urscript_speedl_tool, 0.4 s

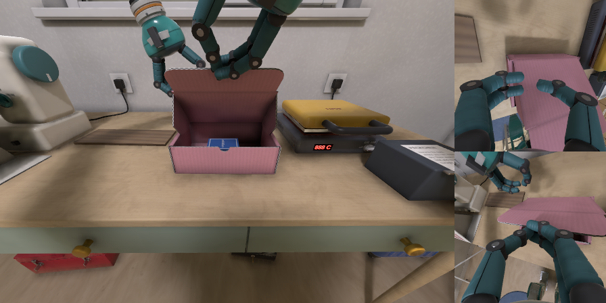R -12 6 256, -40 70 59, 91 32 25, 0, tips 0 -2 144, 12 2 146, -12 4 145. L -97 72 405, 35 93 4, 94 -35 -3, 18, tips 0 18 130, 12 -17 131, -12 -17 131. Base. Head 0 31. Camera 989, 0 52 85, 100 0 0

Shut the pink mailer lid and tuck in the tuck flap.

speedl(in_tool([0.000, 0.000, 0.000, 0.00, 0.00, 0.00]), a=5) # right
rq_move(255) # right
set_thumb([0.000, 0.000, 0.000]) # right
set_index([0.000, 0.000, 0.000]) # right
set_middle([0.000, 0.000, 0.000]) # right
speedl(in_tool([0.072, 0.162, 0.134, -0.04, 0.19, 0.03]), a=5) # left
rq_move(219) # left
set_thumb([0.000, 0.000, 0.000]) # left
set_index([0.000, 0.000, 0.000]) # left
set_middle([0.000, 0.000, 0.000]) # left
set_base([0.000, 0.000, 0.000])
set_head([0.00, 0.00])
